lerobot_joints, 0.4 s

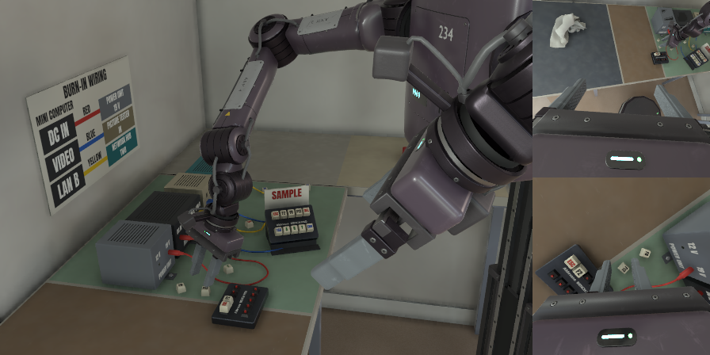R joints 78 46 -116 99 -45 -30 -83, 489 -222 66, 33 -5 -94, 59 -77 25, 32. L joints 69 124 -52 134 -50 41 -88, 362 328 450, 45 -52 -73, -63 -76 16, 110. Torso joints 865. Base. Camera 506 729 687, -15 -90 -40, -98 18 -3
{"right_j1.pos": 78.0, "right_j2.pos": 46.3, "right_j3.pos": -115.9, "right_j4.pos": 99.0, "right_j5.pos": -45.4, "right_j6.pos": -29.7, "right_j7.pos": -82.8, "right_grip.pos": 29, "left_j1.pos": 68.9, "left_j2.pos": 123.9, "left_j3.pos": -51.8, "left_j4.pos": 133.7, "left_j5.pos": -50.2, "left_j6.pos": 41.0, "left_j7.pos": -87.9, "left_grip.pos": 100, "t1.pos": 865.4, "forward.pos": 0.0, "left.pos": 0.0, "turn_left.pos": 0.0}

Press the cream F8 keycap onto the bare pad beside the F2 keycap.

{"right_j1.pos": 70.0, "right_j2.pos": 57.3, "right_j3.pos": -114.6, "right_j4.pos": 95.8, "right_j5.pos": -17.0, "right_j6.pos": -25.7, "right_j7.pos": -82.0, "right_grip.pos": 29, "left_j1.pos": 68.8, "left_j2.pos": 123.8, "left_j3.pos": -51.8, "left_j4.pos": 133.7, "left_j5.pos": -50.3, "left_j6.pos": 40.9, "left_j7.pos": -87.9, "left_grip.pos": 100, "t1.pos": 865.4, "forward.pos": 0.1, "left.pos": 0.2, "turn_left.pos": 0.0}
